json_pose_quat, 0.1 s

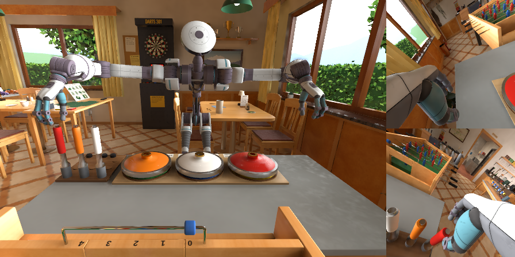R 765 -645 302, 0 0 -100, 99 -17 0, 50, tips 21 23 153, 30 93 155, 6 93 154. L 623 571 302, -1 1 -100, -94 -34 1, 50, tips 22 -23 153, 30 -93 154, 6 -93 154. Base. Camera 1563 -43 505, -96 1 -29, 1 100 1
{"right": {"position": [0.765, -0.645, 0.302], "rotation": [0.002, 0.764, 0.646, -0.001], "gripper": 0.050, "thumb": [0.021, 0.023, 0.153], "index": [0.030, 0.093, 0.155], "middle": [0.006, 0.093, 0.154]}, "left": {"position": [0.623, 0.571, 0.302], "rotation": [0.000, 0.819, -0.573, -0.005], "gripper": 0.050, "thumb": [0.022, -0.023, 0.153], "index": [0.030, -0.093, 0.154], "middle": [0.006, -0.093, 0.154]}, "base": [0.000, 0.000, 0.000]}

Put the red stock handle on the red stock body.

{"right": {"position": [0.764, -0.646, 0.275], "thumb": [0.022, 0.023, 0.153]}, "left": {"index": [0.030, -0.094, 0.154], "middle": [0.006, -0.094, 0.154]}}
